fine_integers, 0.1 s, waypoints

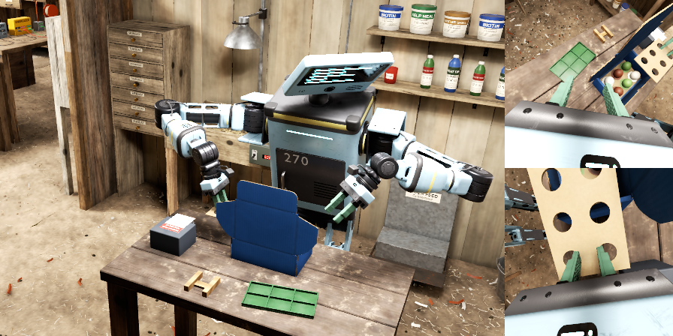R 344 -228 123, 0 34 -94, 100 -1 0, 29. L 428 187 250, 44 -55 -71, -77 -64 1, 55. Base. Camera 1866 527 1032, -84 -36 -40, -41 91 4
34413,-22816,12305,-20356,-20227,-3558,2934,42760,18685,24950,23847,-11165,9770,5520,0,0,0

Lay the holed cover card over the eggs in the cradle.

35423,-20174,12305,-20350,-20230,-3543,2456,42788,18761,24982,23807,-11171,9733,5520,-36,-39,-3
